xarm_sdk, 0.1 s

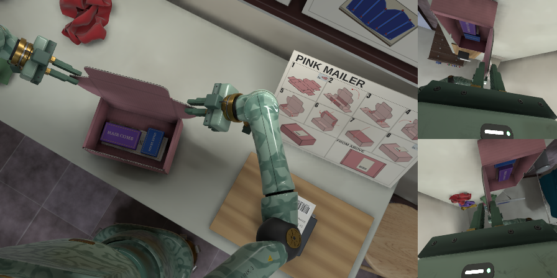R 522 -194 193, 8 82 -57, -99 10 1, 14. L 555 127 195, -9 -81 -58, 99 -11 0, 14. Base. Camera 214 -305 1135, 24 5 -97, 17 -99 -1
right.set_servo_cartesian([522.5, -194.0, 193.2, 179.3, 55.4, -96.3])
right.set_gripper_position(110)
left.set_servo_cartesian([554.6, 126.8, 195.3, -179.9, 54.9, 83.5])
left.set_gripper_position(104)
base.move(0.0, 0.0, 0.0)

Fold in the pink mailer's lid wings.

right.set_servo_cartesian([521.6, -170.8, 183.6, 179.3, 55.4, -100.3])
right.set_gripper_position(72)
left.set_servo_cartesian([550.3, 103.7, 185.7, -180.7, 54.7, 86.9])
left.set_gripper_position(73)
base.move(0.0, 0.1, 0.0)
